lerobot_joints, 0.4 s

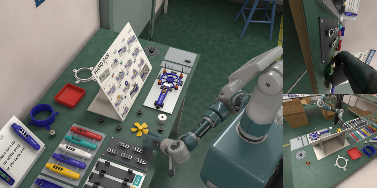R joints 38 39 -95 114 -24 -88 42, 440 -125 764, 44 -64 -62, 83 56 1, 16, tips 14 25 124, 15 67 125, 7 46 62, -10 42 56, -22 42 51. Torso joints 712. Base. Camera -46 617 1963, 42 -55 -72, -76 -65 5
{"j1.pos": 37.6, "j2.pos": 39.5, "j3.pos": -94.6, "j4.pos": 114.0, "j5.pos": -24.4, "j6.pos": -87.7, "j7.pos": 41.8, "grip.pos": 17, "thumb_x.pos": 14.3, "thumb_y.pos": 24.8, "thumb_z.pos": 123.9, "index_x.pos": 14.7, "index_y.pos": 66.7, "index_z.pos": 125.2, "middle_x.pos": 6.6, "middle_y.pos": 45.5, "middle_z.pos": 62.4, "ring_x.pos": -10.1, "ring_y.pos": 42.4, "ring_z.pos": 56.1, "little_x.pos": -21.9, "little_y.pos": 41.9, "little_z.pos": 50.6, "t1.pos": 712.0, "forward.pos": 0.0, "left.pos": 0.0, "turn_left.pos": 0.0}

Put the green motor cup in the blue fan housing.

{"j1.pos": 37.6, "j2.pos": 39.6, "j3.pos": -94.6, "j4.pos": 114.0, "j5.pos": -24.3, "j6.pos": -87.6, "j7.pos": 41.8, "grip.pos": 19, "thumb_x.pos": 14.1, "thumb_y.pos": 22.8, "thumb_z.pos": 124.1, "index_x.pos": 14.7, "index_y.pos": 69.0, "index_z.pos": 125.5, "middle_x.pos": 6.6, "middle_y.pos": 45.5, "middle_z.pos": 62.3, "ring_x.pos": -10.6, "ring_y.pos": 41.9, "ring_z.pos": 56.7, "little_x.pos": -21.6, "little_y.pos": 41.9, "little_z.pos": 50.5, "t1.pos": 711.8, "forward.pos": 0.0, "left.pos": 0.1, "turn_left.pos": 0.0}
